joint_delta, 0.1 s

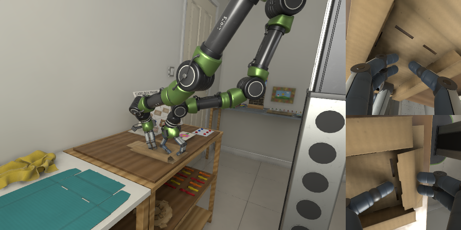R joints -37 9 69 -16 -59 -139, 421 34 799, -27 -1 -96, -96 -3 27, 35, tips 0 -23 128, 12 28 130, -12 29 131. L joints -11 25 44 46 -61 118, 547 36 814, -27 -14 -95, 52 -86 -2, 16, tips 0 17 145, 12 -16 146, -12 -16 146. Torso joints 764. Base. Camera -34 796 1195, 52 -83 -22, -84 -54 6

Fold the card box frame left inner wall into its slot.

R501503494502500498496t500500500i500496499m500496500 L504509463518512469505t500500500i500490505m500500500 T499
